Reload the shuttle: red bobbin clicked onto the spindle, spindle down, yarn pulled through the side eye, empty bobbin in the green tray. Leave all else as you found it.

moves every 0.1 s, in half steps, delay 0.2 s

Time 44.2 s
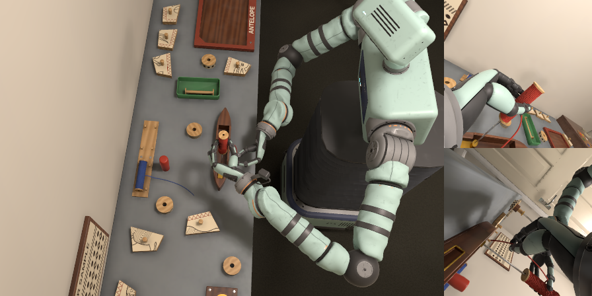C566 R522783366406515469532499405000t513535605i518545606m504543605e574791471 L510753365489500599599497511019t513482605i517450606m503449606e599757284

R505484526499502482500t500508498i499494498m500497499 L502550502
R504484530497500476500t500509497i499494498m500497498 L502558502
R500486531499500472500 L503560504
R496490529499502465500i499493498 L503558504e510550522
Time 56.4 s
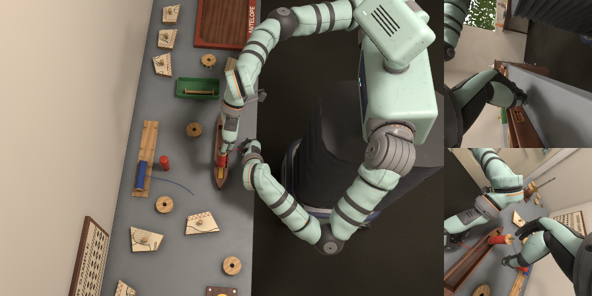C566 R513760371482597518491517402053t513507605i518572606m503572605e554728452 L530799382457583534458515411000t512467605i518461604m503457604e591791309

R502544498
R504530501500500500500
R503514507
R503500516
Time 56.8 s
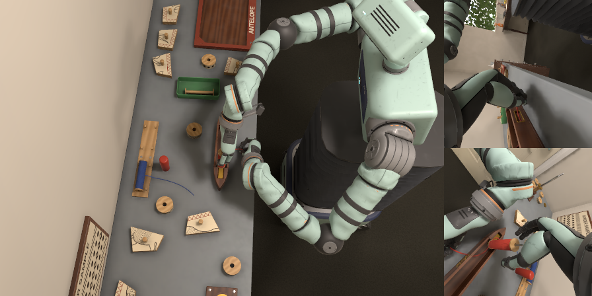C566 R512770368481596518491517402055t513506605i518573605m503573605e555732447 L529799382457583534458515411000t512467605i518461604m503457604e591792309

R505494527 L504496499500502500500
R505496538 L507496497
R505500546e488502545 L515498491498506500500
R506502550 L520496486498508500500
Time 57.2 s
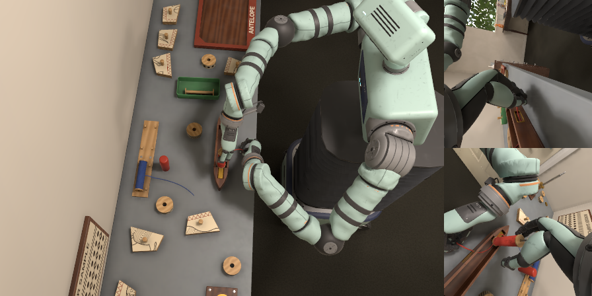C566 R513771371481596518491517402055t513506605i518573605m503573605e554734451 L530799382457583535457515411000t512467605i518461604m503457604e591791309

R506508550 L522496479500508500500
R504514550 L524498475500510500500
R503518546 L521498473500510500500
R504522542 L519498472500510500500
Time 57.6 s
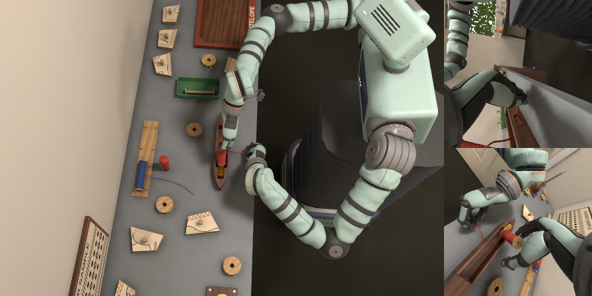C566 R514773383480596518491517402055t513506605i518574605m503573605e551735462 L534799377459583537452515414000t512467605i518461604m503457604e594790305

R504528540 L521496473500508500500
R503530536 L522496475500506500500
R504532530 L525498481
R503534526 L526498485e523502491
